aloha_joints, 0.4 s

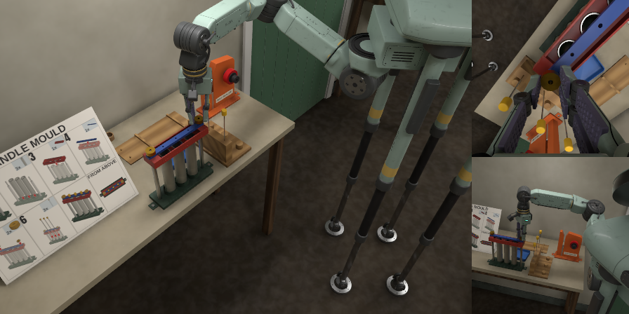R joints 33 113 -82 95 -66 96 -27, 700 159 235, -1 0 -100, 100 5 -1, 24. Torso joints 610. Base. Camera 525 1042 1003, 5 -69 -73, -100 -8 1
[0.577, 1.968, -1.428, 1.665, -1.155, 1.668, -0.479, 0.20, 0.610, 0.000, 0.000, 0.000]

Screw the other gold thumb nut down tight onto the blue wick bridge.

[0.579, 1.965, -1.422, 1.668, -1.164, 1.662, 0.435, 0.14, 0.609, 0.000, 0.000, 0.000]
